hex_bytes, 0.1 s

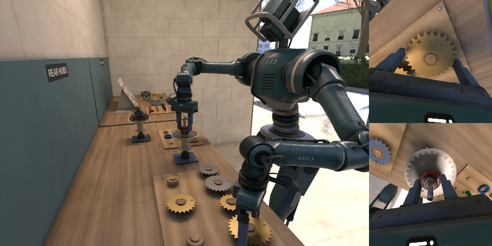R -6 306 909, -1 100 -1, -85 0 53, 44. L 160 422 451, 0 100 -1, -53 -1 -85, 110. Base. Camera 453, -1 30 95, 100 2 0

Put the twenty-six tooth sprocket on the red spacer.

801803845800800800B088037FC8018008008005D1800800800
